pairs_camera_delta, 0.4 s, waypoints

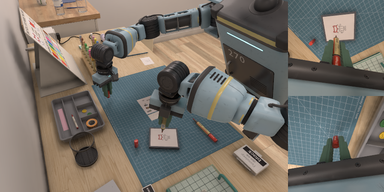R -170 -14 943, -1 76 65, -62 51 -60, 15. L 71 91 706, -5 70 71, 93 29 -21, 15. Base. Camera 652, 1 -76 -65

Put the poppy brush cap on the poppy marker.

R: position x=+50 y=-18 z=-42 rotation rx=-16.3 ry=+10.0 rz=-4.1 grip=-14 | L: position x=+16 y=-7 z=+4 rotation rx=+23.6 ry=-13.8 rz=-2.8 grip=-15 | base forward=+0 left=+0 turn_left=+0.0
